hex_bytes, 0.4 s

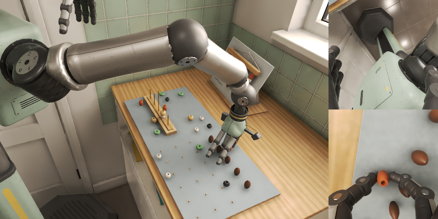R 252 694 645, -2 100 -2, -73 -3 -69, 16, tips 0 -18 145, 23 103 129, 0 16 147, -23 103 129. L -243 247 692, -16 98 -15, -12 -17 -98, 126, tips 0 76 145, 23 -74 147, 0 -74 147, -23 -74 147. Camera 728, 1 63 78, 100 -1 0

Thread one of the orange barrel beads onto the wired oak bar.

78E83D6727FD7FE839FF28008247DE8007868678007847BC80078185B8077FF800800800800000800800800800800800800800800800800800
